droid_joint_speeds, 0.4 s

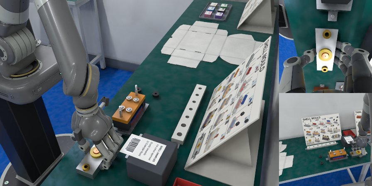R joints -3 23 -23 124 5 41 -44, 476 -129 23, 1 0 -100, 100 5 1, 52, tips 0 -38 175, 30 37 178, 0 37 178, -30 37 178. Torso joints 667. Camera 870 -525 670, -40 68 -61, 88 47 -5

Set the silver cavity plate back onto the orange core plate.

[-0.09, -0.23, -0.09, -0.05, -0.26, 0.31, 0.06, 0.76, 0.000, -0.005, 0.003, 0.000, 0.005, 0.000, 0.000, 0.005, 0.000, 0.000, 0.005, 0.000, 0.001]
